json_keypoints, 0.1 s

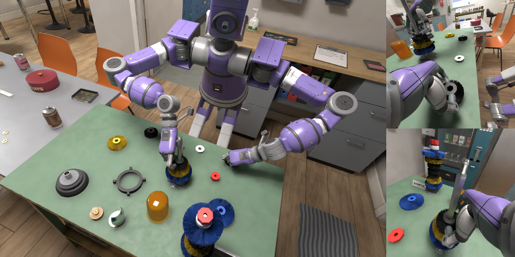R 499 3 114, -2 39 -92, 100 4 0, 30, tips 16 16 107, 16 78 107, 6 44 73, -10 40 65. L 319 188 16, -34 -19 -92, -50 86 0, 16, tips 17 -24 107, 18 -67 108, 6 -43 64, -10 -41 57. Base. Camera 948 197 776, -68 -23 -70, -39 92 8
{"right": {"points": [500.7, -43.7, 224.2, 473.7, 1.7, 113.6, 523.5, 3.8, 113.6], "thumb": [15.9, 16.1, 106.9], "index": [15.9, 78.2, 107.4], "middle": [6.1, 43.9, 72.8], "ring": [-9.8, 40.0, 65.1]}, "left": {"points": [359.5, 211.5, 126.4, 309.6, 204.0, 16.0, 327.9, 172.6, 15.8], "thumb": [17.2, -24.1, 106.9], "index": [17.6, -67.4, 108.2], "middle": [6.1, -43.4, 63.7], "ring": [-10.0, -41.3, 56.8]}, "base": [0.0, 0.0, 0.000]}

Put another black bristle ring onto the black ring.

{"right": {"points": [495.1, -60.1, 235.2, 466.8, -15.4, 124.6, 516.8, -12.0, 124.6], "thumb": [15.8, 16.1, 106.9], "index": [16.1, 78.6, 107.2], "middle": [6.1, 44.0, 73.5], "ring": [-9.8, 40.1, 65.6]}, "left": {"points": [364.3, 206.4, 152.4, 318.1, 192.6, 41.9, 329.1, 173.7, 41.9], "thumb": [17.2, -29.1, 104.9], "index": [18.6, -59.4, 105.2], "middle": [6.1, -44.5, 63.0], "ring": [-9.9, -42.3, 55.9]}, "base": [-0.1, -0.2, 0.000]}
